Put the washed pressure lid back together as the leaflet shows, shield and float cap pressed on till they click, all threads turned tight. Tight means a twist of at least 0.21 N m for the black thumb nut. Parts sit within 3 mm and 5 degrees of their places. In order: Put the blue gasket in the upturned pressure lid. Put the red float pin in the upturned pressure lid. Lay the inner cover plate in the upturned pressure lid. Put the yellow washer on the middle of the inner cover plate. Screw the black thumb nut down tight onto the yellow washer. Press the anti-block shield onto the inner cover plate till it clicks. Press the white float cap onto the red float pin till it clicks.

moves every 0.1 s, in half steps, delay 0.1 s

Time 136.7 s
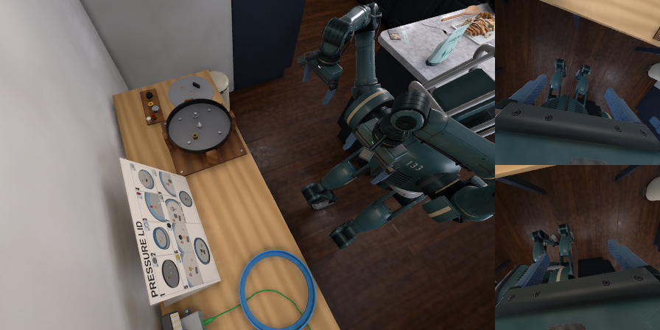C561 R563653409500600501454499589110e607621465 L581642330500600500453500588110e645608297

hold
B500499500
B501497502
B503494503
B505490505
B506487506
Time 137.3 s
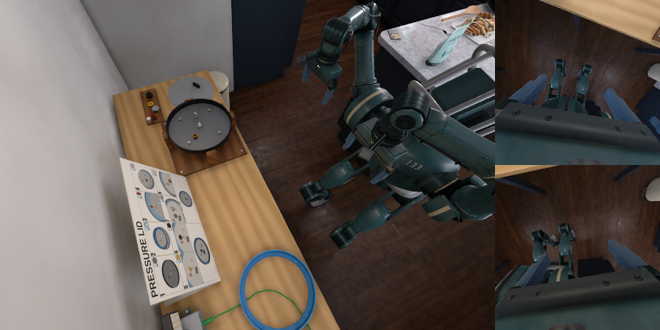C561 R562653409500600501454499589110e605621466 L581642331500600500453500588110e645608297

B507484508
B508481509
B509478511
B511475512
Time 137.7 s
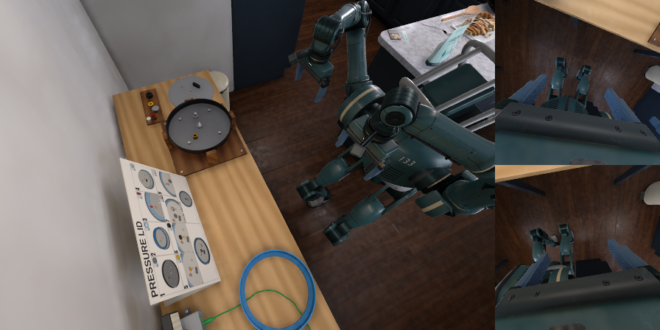C561 R555653411500600501452499588110e597621469 L576642333500600500451500587110e641608302

B512473514
B513471515
B513469515
B515467516
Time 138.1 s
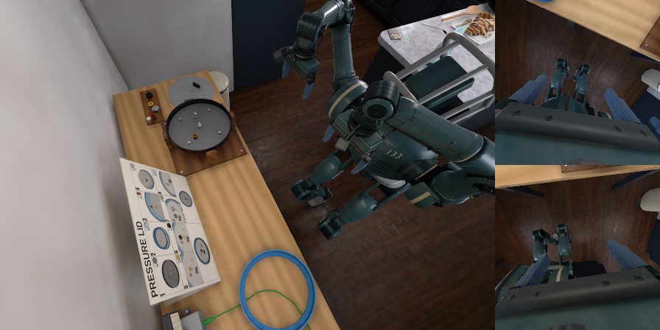C561 R543653415500600501449499586110e584621475 L567642338500600500447500585110e634608309

B516465517
B516464518
B516463519
B517461520
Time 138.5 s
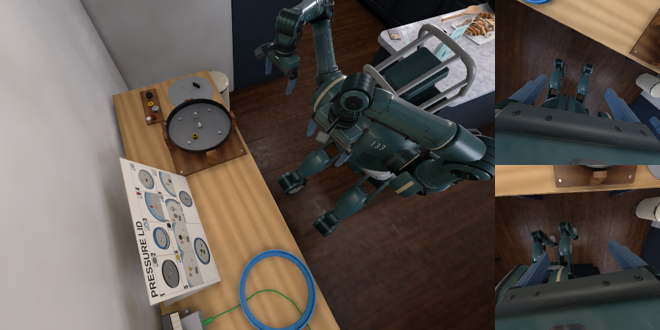C561 R528653419500600501444499583110e566621481 L556642343500600500443500582110e624608317

B517461519
B518461519
B518461519
B517461520
